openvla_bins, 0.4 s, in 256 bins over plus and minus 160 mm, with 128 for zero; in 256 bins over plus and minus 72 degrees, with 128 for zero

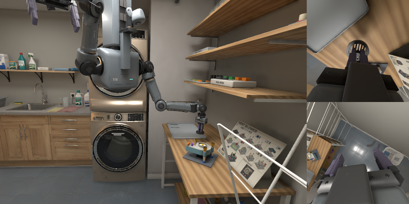R -276 -228 452, 27 95 -13, -72 11 -68, 94. L 420 254 1411, -2 98 20, 74 15 -66, 14. Base. Camera 1515, 3 -98 -19

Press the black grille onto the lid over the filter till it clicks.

128 128 128 128 128 128 255 109 125 42 126 192 140 0 128 128 128
